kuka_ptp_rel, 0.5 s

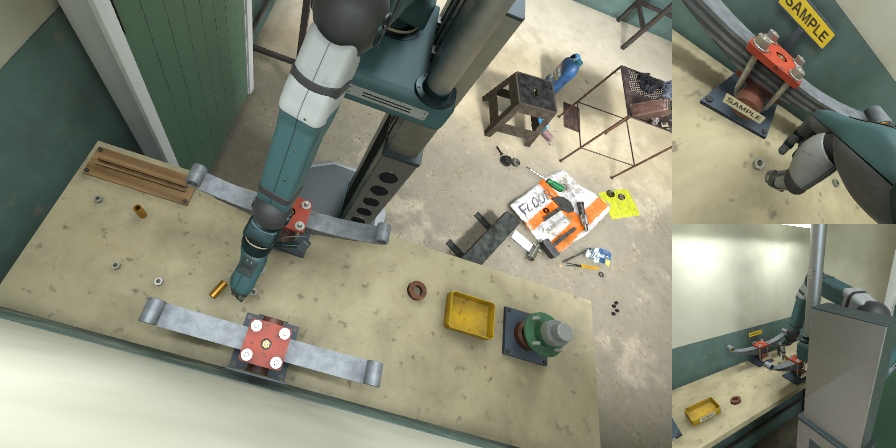R joints -76 68 90 -15 0, 187 596 54, 0 0 -100, 24 97 0, 17, tips 15 24 124, 15 68 125, 6 43 74. Torso joints 824. Base. Camera 112 741 866, -9 -41 -91, -95 -24 21

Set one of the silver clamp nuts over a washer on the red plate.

PTP_REL {A1 0.05, A2 0.26, A3 -0.39, A4 0.14, A5 -0.04}
GRIP(16.5)
SET_thumb({thumb_x 0.4, thumb_y -1.0, thumb_z -0.2})
SET_index({index_x 0.2, index_y 3.7, index_z 0.1})
SET_middle({middle_x -0.4, middle_y -0.1, middle_z 1.6})
